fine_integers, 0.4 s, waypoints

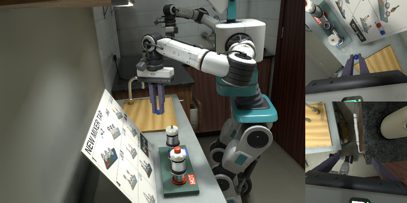R 400 -241 1070, 0 0 -100, 0 -100 0, 128. L 369 445 988, 1 0 -100, 98 -21 1, 18. Base. Camera 188 1274 1367, 22 -90 -37, -98 -20 -9
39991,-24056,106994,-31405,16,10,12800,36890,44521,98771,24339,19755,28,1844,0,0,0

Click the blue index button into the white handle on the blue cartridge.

40006,-24052,107020,-31416,16,3,12800,32181,52439,100697,24370,19804,9,936,-21,0,0
